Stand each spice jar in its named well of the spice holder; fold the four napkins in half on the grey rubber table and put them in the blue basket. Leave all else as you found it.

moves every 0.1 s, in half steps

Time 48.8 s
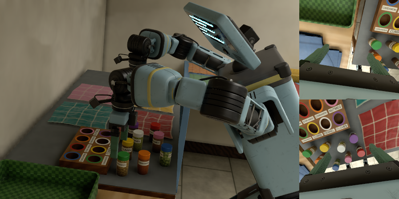C520 R497628593500600500518500598110e544584658 L491635501501600500517500598110e553572457

B525533523
B523530521
B519526518
B516521515
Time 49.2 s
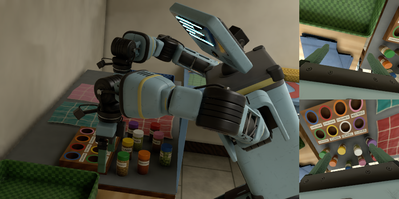C520 R486628576500600500512500599110e527584641 L485635484501600500512500599110e549572441

B512515511
B507509507
hold
hold
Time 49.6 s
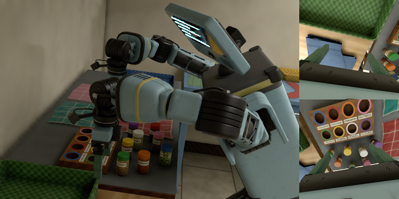C520 R481628569500600500510500600110e521584635 L482635477501600500510500600110e548572435

hold
hold
hold
hold
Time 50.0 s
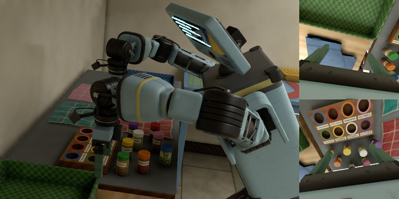C520 R482628570500600500510500600110e521584635 L483635477501600500510500600110e548572435

hold
R502500500
R510502503
R519504507500500500491
R539508511
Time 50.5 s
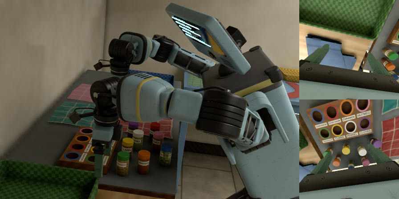C520 R485628571500600500510500599101e522584637 L483635477501600500510500600110e548572435

R558514516500500500489
R574518522
R581518525500500498491
R585520525
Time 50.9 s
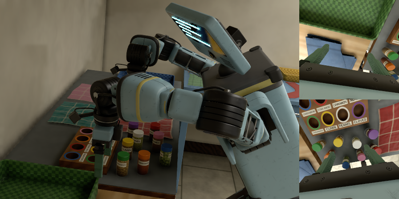C520 R501632575499600500510500599083e524585647 L483635477501600500510500600110e548572435

R585520525500500498491e516498545
R585520525e518496545
R585522525500500498492e517498539
R578534522
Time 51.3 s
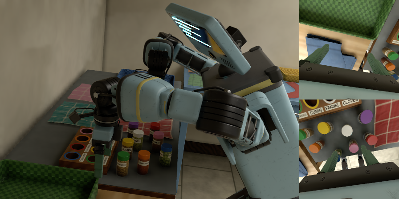C520 R519637581500600500510500600066e528585656 L483635477501600500510500600110e548572435

R564546519
R543554514
R523552507
R510538501
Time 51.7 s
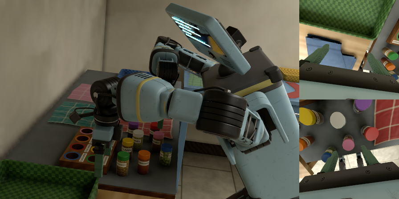C520 R527647583500600500510500600066e528590660 L483635477501600500510500600110e548572435

R502522500
R498510500
hold
hold
hold
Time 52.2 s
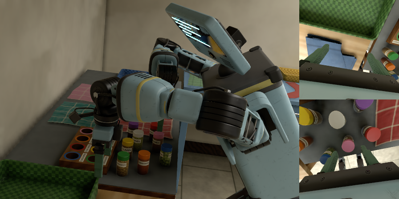C520 R527650583500600500510500599066e527591660 L483635477501600500510500600110e548572435

R500512498500498500495
R501524496
R501536496
R500544498498500500497e495522495
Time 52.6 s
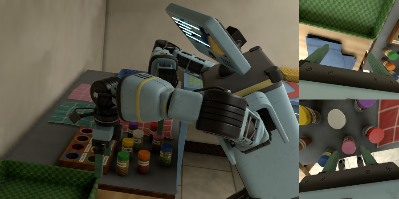C520 R527655583500600500509500600061e526594659 L483635477501600500510500600110e548572435

R500546500e496520497
R500540500
R500530500
R500516500
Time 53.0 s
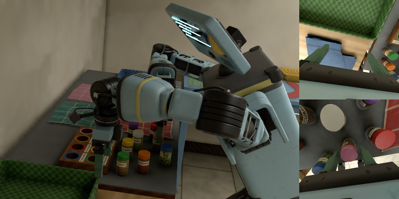C520 R527663582500600500509500600058e525599659 L483635477501600500510500600110e548572435

hold
R500502500
R500500500500500500495
hold
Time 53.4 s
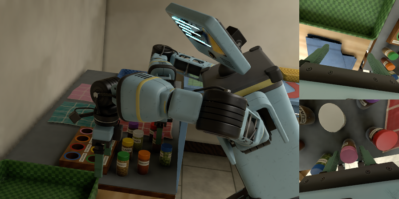C520 R527664582500600500509500600054e525599659 L483635477501600500510500600110e548572435

R500500500500500500495
hold
R500500500500500500495
hold
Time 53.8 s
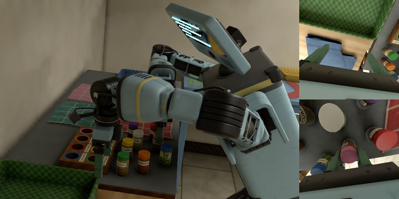C520 R527664582500600500509500600044e525599659 L483635477501600500510500600110e548572435

R500500500500500500495
hold
R500500500500500500495
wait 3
R500492500
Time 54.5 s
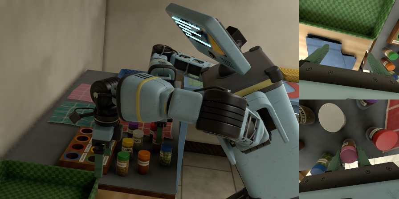C520 R527664583500600500509500600041e525599659 L483635477501600500510500600110e548572435

R500482500
R498466500
R498450500
R500432500502500502500
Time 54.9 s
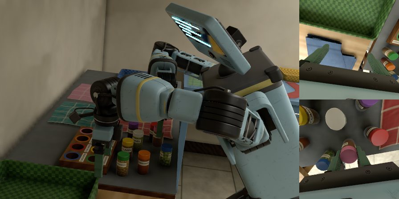C520 R527656583500600500509500600041e526596660 L483635477501600500510500600110e548572435

R498418500e512448502
R488416500e512452498
R471428504e512466504
R444456509e507484505
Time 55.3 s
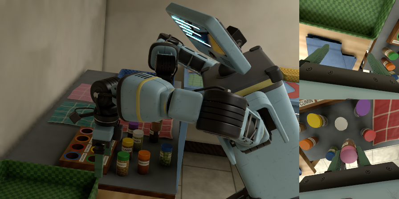C520 R524640583499600500509500600041e529586660 L483635477501600500510500600110e548572435

R422482514
R413498517
R411500516
R411500514
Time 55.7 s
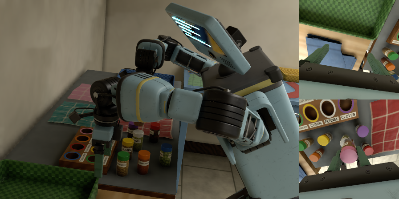C520 R504638587500600500509500600041e528588660 L483635477501600500510500600110e548572435

R413500515
R411500514e490506483
R411500516e489500476
R413500517
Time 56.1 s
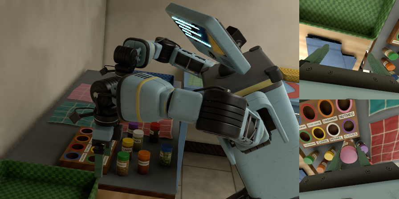C520 R485638590500600500509500600041e526590656 L483635477501600500510500600110e548572435

R413500515
R413500515
R411500514
R411502514
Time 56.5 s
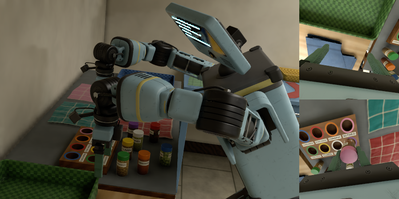C520 R467638593501600500509500600041e522592648 L483635477501600500510500600110e548572435

R417508515
R438530510
R463552505
R484554502502500502500
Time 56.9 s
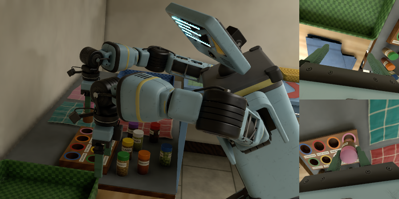C520 R455646596501600500509500600041e519597638 L483635477501600500510500600110e548572435

R496544501
R500530500
R500520500
hold
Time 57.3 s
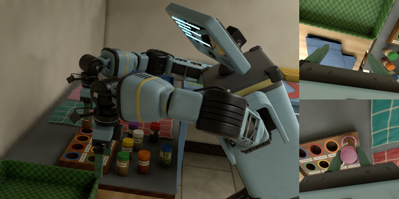C520 R455652596500600501509499600041e519600639 L483635477501600500510500600110e548572435

hold
hold
hold
R502504500
R502508500
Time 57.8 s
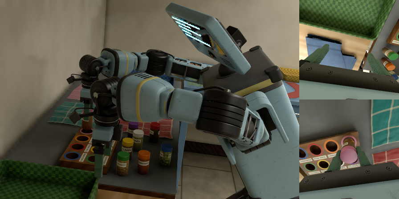C520 R455653596500600501509499600041e519600639 L483635477501600500510500600110e548572435

R502512500
R500514498
R500518498
R500518500
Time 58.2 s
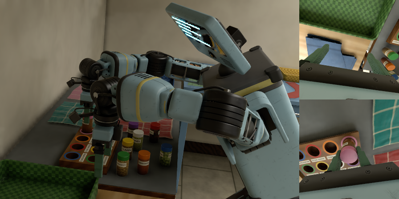C520 R455656595500600501509499600041e518602639 L483635477501600500510500600110e548572435

R500520502
R500522500498500500500
R502520498
R500514500
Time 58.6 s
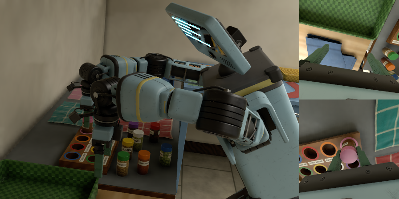C520 R455661596500600500509500600041e518605640 L483635477501600500510500600110e548572435

R500508500
R500506500
hold
hold
R500506500500500500513
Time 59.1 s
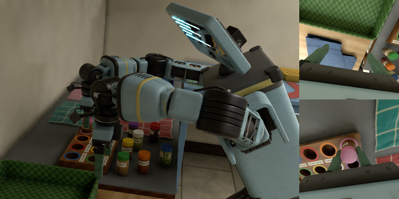C520 R455661596500600500509500600041e518605640 L483635477501600500510500600110e548572435

hold
hold
R500500500
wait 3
R500490500
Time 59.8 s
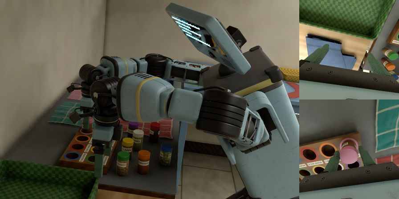C520 R455662596500600500509500600054e518605640 L483635477501600500510500600110e548572435

R500478500
R500456500
R504442499
R525442493e506460513 Le500500500
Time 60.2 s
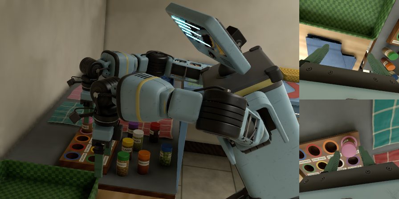C520 R455655596500600500509500600054e519601640 L483635477501600500510500600110e548572435

R548452486500502500503
R569474483
R582496479500500498500
R588506477
